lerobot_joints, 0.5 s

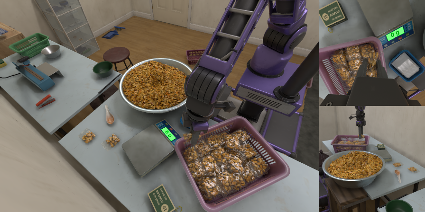R joints -65 34 19 96 -13 52 50, 128 514 876, 1 1 -100, 63 -78 -1, 21. Torso joints 45. Camera 55 752 1356, 41 -47 -78, -81 -58 -7
{"j1.pos": -64.5, "j2.pos": 34.1, "j3.pos": 18.6, "j4.pos": 95.5, "j5.pos": -13.4, "j6.pos": 51.9, "j7.pos": 49.6, "grip.pos": 27, "t1.pos": 45.2}

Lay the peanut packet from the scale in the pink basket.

{"j1.pos": -72.6, "j2.pos": 29.2, "j3.pos": 21.0, "j4.pos": 110.8, "j5.pos": -15.1, "j6.pos": 42.4, "j7.pos": 56.2, "grip.pos": 26, "t1.pos": 45.2}
